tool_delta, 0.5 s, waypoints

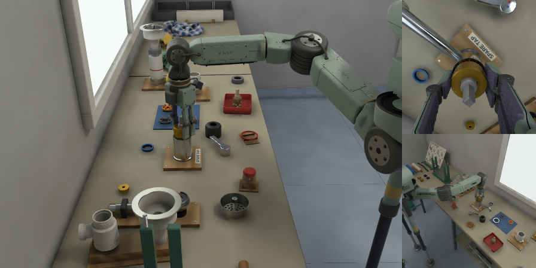R -71 624 1119, 0 100 0, 69 0 -73, 49. Base. Camera 738, -1 50 87, 100 2 0

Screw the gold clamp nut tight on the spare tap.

R501499500501500527494 B500500500
